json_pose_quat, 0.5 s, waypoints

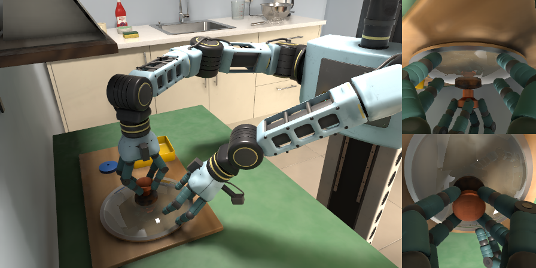R 617 -229 88, 0 0 -100, -97 26 1, 19, tips 19 -17 130, 19 18 130, -19 17 130, -19 -17 130. L 572 -157 48, 34 -55 -76, 84 54 0, 64, tips 18 41 131, 19 -40 131, -19 -42 131, -19 41 131. Base. Camera 884 266 512, -59 -65 -48, -73 68 -2
{"right": {"position": [0.617, -0.229, 0.088], "rotation": [0.001, 0.608, -0.794, -0.003], "gripper": 0.019, "thumb": [0.019, -0.017, 0.130], "index": [0.019, 0.018, 0.130], "middle": [-0.019, 0.017, 0.130], "ring": [-0.019, -0.017, 0.130]}, "left": {"position": [0.572, -0.157, 0.048], "rotation": [0.302, 0.452, 0.823, -0.168], "gripper": 0.064, "thumb": [0.018, 0.041, 0.131], "index": [0.019, -0.040, 0.131], "middle": [-0.019, -0.042, 0.131], "ring": [-0.019, 0.041, 0.131]}, "base": [0.000, 0.000, 0.000]}

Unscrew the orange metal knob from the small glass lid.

{"right": {"position": [0.617, -0.230, 0.088], "rotation": [0.001, 0.773, -0.634, -0.003], "gripper": 0.031, "thumb": [0.019, -0.025, 0.130], "index": [0.019, 0.025, 0.130], "middle": [-0.019, 0.025, 0.130], "ring": [-0.019, -0.025, 0.131]}, "left": {"position": [0.572, -0.157, 0.041], "rotation": [0.301, 0.453, 0.823, -0.164], "gripper": 0.068, "thumb": [0.019, 0.042, 0.131], "index": [0.019, -0.041, 0.131], "middle": [-0.019, -0.041, 0.131], "ring": [-0.019, 0.042, 0.131]}}
